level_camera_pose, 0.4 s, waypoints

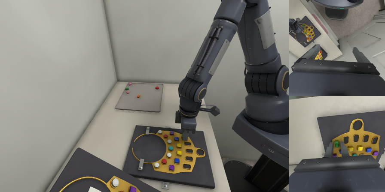R 145 478 398, 0 100 0, -16 0 -99, 23. L 361 52 107, 0 100 0, 64 0 -77, 110. Base. Camera 518, -3 57 82, 100 5 0
R536619349500600500484500401023 L590513277500600500564500423110 B500500500

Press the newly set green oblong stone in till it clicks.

R536616349500600500484500401000 B500500501
